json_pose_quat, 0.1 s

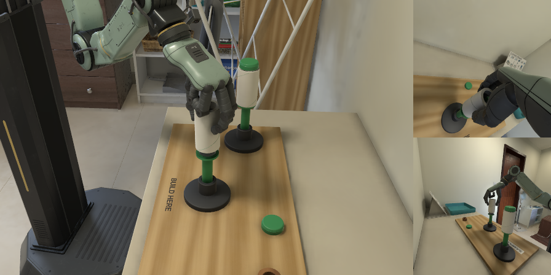R 522 -314 1028, 0 -4 -100, 84 -54 2, 45, tips 19 23 149, 31 87 150, 8 87 150, -13 52 67. Camera 638 -983 1448, -14 81 -57, 98 18 0
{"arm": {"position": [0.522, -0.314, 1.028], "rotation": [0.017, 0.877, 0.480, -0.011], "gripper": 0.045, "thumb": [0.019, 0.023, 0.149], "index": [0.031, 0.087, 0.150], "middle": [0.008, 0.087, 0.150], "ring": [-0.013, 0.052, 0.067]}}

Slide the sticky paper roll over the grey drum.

{"arm": {"position": [0.522, -0.314, 1.015], "rotation": [0.017, 0.877, 0.480, -0.010], "gripper": 0.030, "thumb": [0.020, 0.031, 0.148], "index": [0.030, 0.082, 0.149], "middle": [0.008, 0.083, 0.149]}}
